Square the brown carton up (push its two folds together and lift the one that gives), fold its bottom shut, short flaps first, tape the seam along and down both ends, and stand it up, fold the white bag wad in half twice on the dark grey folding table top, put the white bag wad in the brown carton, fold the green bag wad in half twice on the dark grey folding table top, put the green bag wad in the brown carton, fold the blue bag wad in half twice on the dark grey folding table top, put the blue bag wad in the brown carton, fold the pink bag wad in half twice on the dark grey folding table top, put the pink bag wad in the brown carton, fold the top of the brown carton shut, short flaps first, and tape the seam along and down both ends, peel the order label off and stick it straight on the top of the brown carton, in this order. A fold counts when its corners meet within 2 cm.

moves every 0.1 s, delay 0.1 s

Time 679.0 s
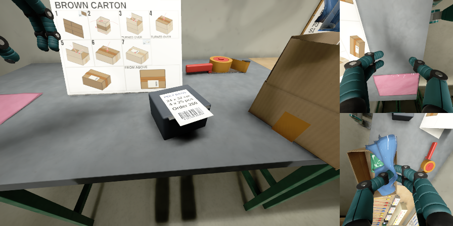C541 R570476317492598516456482588000t500487644i512501646m488500645e625434254 L438513311500600500495500400055t500537645i512465646m488464647e384469262 E493540

B497471493
B498474493
B498477494
B498480495
B499483495
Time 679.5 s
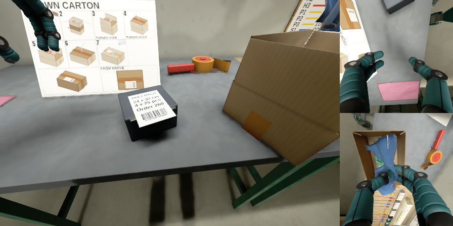C541 R570476317492598516456482588000t500487644i512501646m488500645e625434254 L438513311500600500495500400055t500537645i512465646m488464647e384469262 E493540

B499487496
B499490497
B500494499
hold
hold
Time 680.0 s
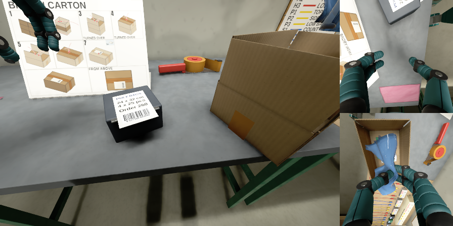C541 R570476317492598516456482588000t500487644i512501646m488500645e625434254 L438513311500600500495500400055t500537645i512465646m488464647e384469262 E493540

hold
hold
hold
hold
hold
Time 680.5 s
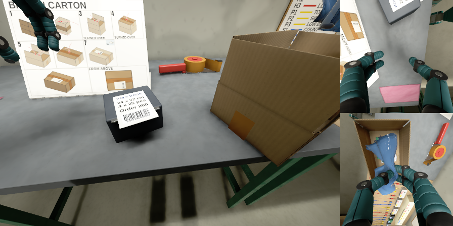C541 R570475317492598516456482588000t500487644i512501646m488500645e625434254 L438513311500600500495500400055t500537645i512465646m488464647e384469262 E493540

hold
R500515499497500499500
R499530499495500497500
R499537499494500497500
R499536499494500497500
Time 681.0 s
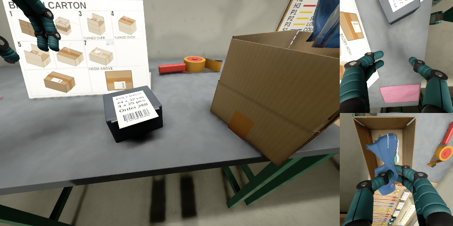C541 R569484316494599511455488589000t500487644i512501646m488500645e625435256 L438513311500600500495500400055t500537645i512465646m488464647e384469262 E493540

R499535498494500497500
R499535498494500497500
R500537498494500496500
R501538498493500496500e493509514
R501539497492500496500e492509515
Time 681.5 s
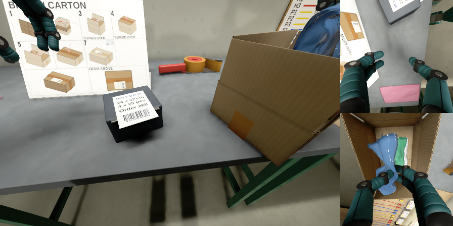C541 R569504315501600499455501589000t500487644i512501646m488500645e623441262 L438513311500600500495500400055t500537645i512465646m488464647e384469262 E493540

R502538497492500495500
R502537497492500495500
R501532499492500496500
R499526502494500498500
R497520504497500499500
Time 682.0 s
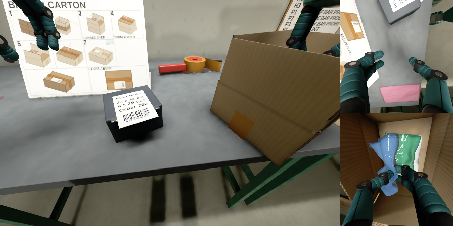C541 R570523314508598484456518588000t500487644i512501646m488500645e618447271 L438512311500600500495500400055t500537645i512465646m488464647e384469263 E493540

R497516506
R497516507501500500500
R497516506502500500500
R496516507503500501500
R496516506504500502500
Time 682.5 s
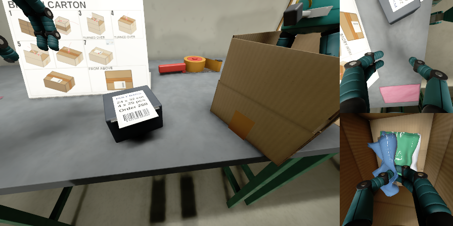C541 R568532317509598484456518588000t500487644i512501646m488500645e615452276 L438512311500600500495500400055t500537645i512465646m488464647e384469262 E493540

R497516506505500503500
R497515505506500503500e502502498
R498514505506500503500
R498512504506500503500
R499512503505500503500
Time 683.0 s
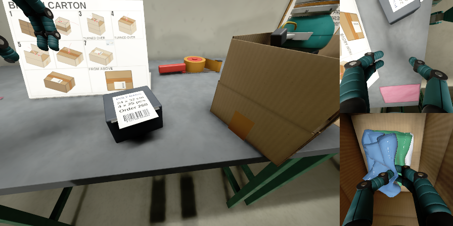C541 R567540320504600492455509589000t500487644i512501646m488500645e616455276 L438513311500600500495500400055t500537645i512465646m488464647e384469262 E493540

R499511502505500503500
R498510502504500502500t500522488i500482490m500485491
R499506501t500516492i500491494m500493495
Rt500502498i500507499m500508500
R501500499t500492501i500518501m500519502
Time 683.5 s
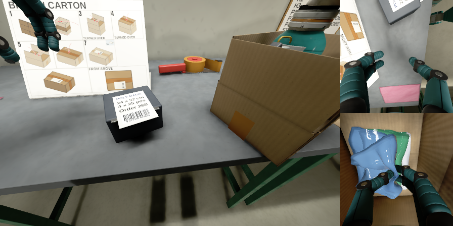C541 R566546321501600499455501589000t500487644i512502646m488501645e617457275 L438513311500600500495500400055t500537645i512465646m488464647e384470262 E493540

Rt500490502i500519501m500520502
R501499499t500490502i500516501m500516501
Rt500496501i500507500m500507500
R501499499i500502500m500501500
R501497499i500499500
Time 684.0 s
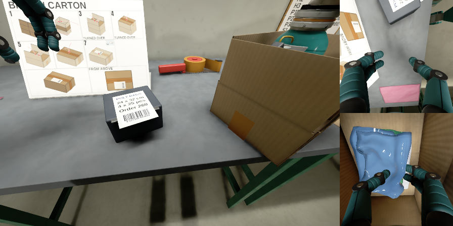C541 R566545321500600499455501589027t500478645i512522646m488522646e617457274 L438513311500600500495500400055t500537645i512465646m488464647e384469262 E493540

R501487498
R501476497i500501500m500501500
R502468495501500501500t500504499i500497500m500498500
R503464495t500501500i500499500m500499500
R504459494502500501500t500505499i500496499m500496499
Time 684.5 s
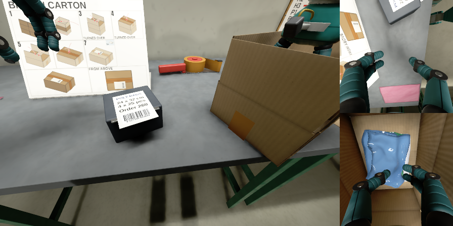C541 R567534319500600501455499589024t500479645i512521646m488521646e620453271 L438513311500600500495500400055t500537645i512465646m488464647e384469262 E493540

R505455493503500502500t500499500i500500501m500499500
R505452493503500502500i500500501e510479479
R505452493503500502500t500498501m500501501
R505452493503500502500
R505457493503500501500i500500499
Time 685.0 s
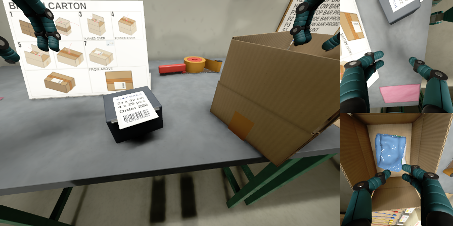C541 R570509316496600507455492589024t500479645i512520647m488520647e625443260 L438513311500600500495500400055t500537645i512465646m488464647e384470262 E493540

R504473496
R502491499
hold
R499500501500500501500
hold
